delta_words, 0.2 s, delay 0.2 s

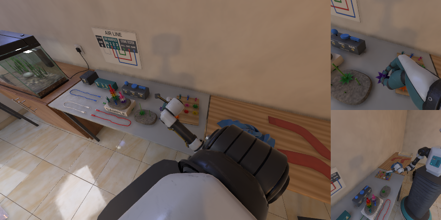R -13 578 488, -44 88 16, 33 0 94, 1, tips 15 34 124, 16 57 125, 6 44 68, -10 41 60, -22 40 54. Base. Head -40 51. Camera 705, 0 78 63, 100 0 0

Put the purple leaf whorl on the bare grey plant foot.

R left 58 up 12 away 7 ccw 13 close 1t501504498i501495498m500500500r500500500l500500500 B500500500
